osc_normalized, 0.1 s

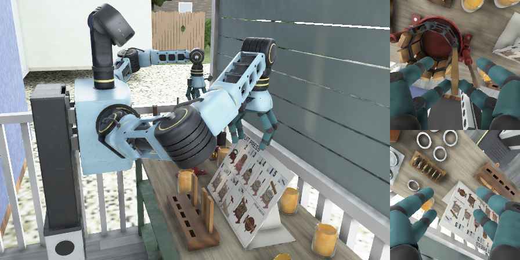R 388 -332 435, 0 0 -100, -62 79 0, 57, tips 19 -37 131, 19 37 132, -19 36 131, -19 -36 131. L 487 374 336, 0 0 -100, 29 -96 0, 57, tips 19 37 131, 19 -37 131, -19 -12 130, -19 12 130. Base. Camera -13 -1028 742, 31 89 -34, 94 -33 2

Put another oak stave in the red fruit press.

[0.000, 0.000, 0.000, 0.000, 0.000, 0.000, -0.02, 0.000, 0.000, 0.000, 0.000, 0.000, 0.000, 0.000, 0.000, 0.000, 0.000, 0.000, 0.000, 0.007, 0.000, -0.080, 0.000, 0.000, 0.000, -0.02, 0.000, 0.000, 0.000, 0.000, 0.000, 0.000, 0.000, 0.000, 0.000, 0.000, 0.000, 0.000, 0.000, 0.000, 0.000]
